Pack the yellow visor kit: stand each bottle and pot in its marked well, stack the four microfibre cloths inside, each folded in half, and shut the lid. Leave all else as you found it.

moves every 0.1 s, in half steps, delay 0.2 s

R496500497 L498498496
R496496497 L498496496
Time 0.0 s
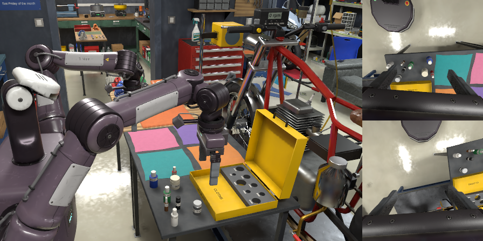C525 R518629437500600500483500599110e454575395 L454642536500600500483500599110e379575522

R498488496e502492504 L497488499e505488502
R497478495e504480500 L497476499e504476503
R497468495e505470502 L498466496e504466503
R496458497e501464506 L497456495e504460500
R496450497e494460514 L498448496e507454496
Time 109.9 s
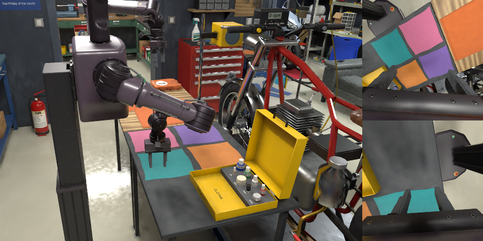C525 R476703555500600500401500484051e515615495 L473618667509600497530500595110e392541656

L543576484503544480500e510576540
L545576478504542478500e509582534
L545576474506540477500e507590530
L547574468507540476500e507594526
L547570464508538473500e500596518
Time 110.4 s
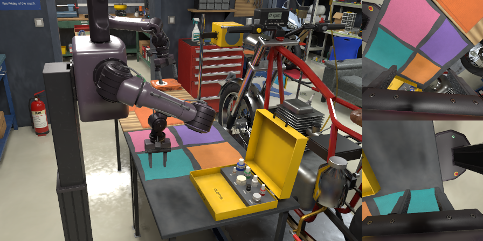C525 R476703554500600500401500484051e515615495 L486639663524597492566490574110e395562668

Re501498502 L543568461510532472500e498602508
Re501498502 L541564458513528473500e498606501
L537562455513524473500e495606491
L531558456514520475500e494608480
L528552458516516478500e490606473
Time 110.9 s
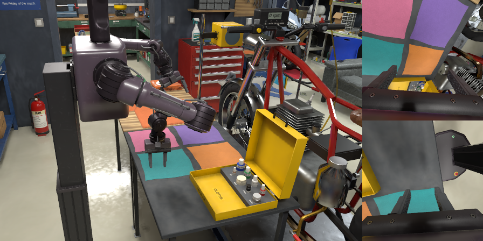C525 R476703555500600500401500484051e515614495 L498657655542590490580468550110e396589672

L523548458517512480500e489604463
L518546461518508483500e486602453
L509544466519504488500e484596445
L500542466519502492500e483590439
L494542467519500497500e484584431
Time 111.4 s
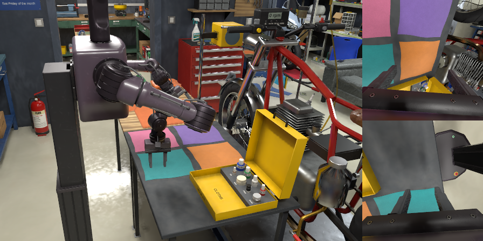C525 R476703555500600500401500484051e515614495 L507674643559581497577445531110e392618663

L489540470517498502500e484576427
L480540470514496506500e485566420
L471540470513496511500e483560416
L464538471513496516500e486552414
L461534469509496518500e487544416
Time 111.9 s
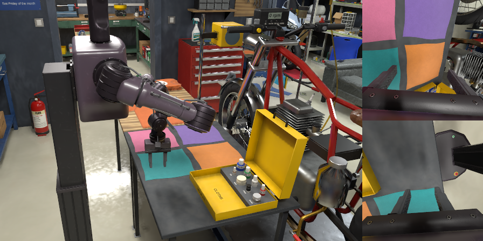C525 R476703554500600500401500484051e515614495 L503686635557581510578442523110e387639643

L455534467507498521500e489536415
L453532466503498523500e492530416
L449530464501498524500e493522418
L448526462500500525500e495518421
L449522459498502526500e499512426
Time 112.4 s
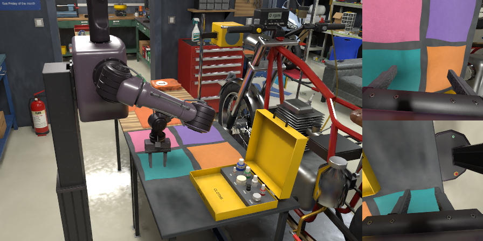C525 R476703554500600500401500484051e515614495 L492696627540590516588457522110e383650620

L450518461495502525500e499508430
L452514460494504523500e501504434
L454512461492504523500e502502440
L459510465492504520500
L462506466491504518500
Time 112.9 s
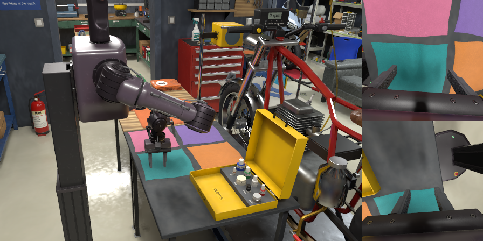C525 R476703554500600500401500484051e515615495 L478701616518598511596480520110e381653599

L468504469492502515500
L473502474493502513500
L476500476492504511500
L482500483493502508500e501496477
L486500487496502505500e500498491
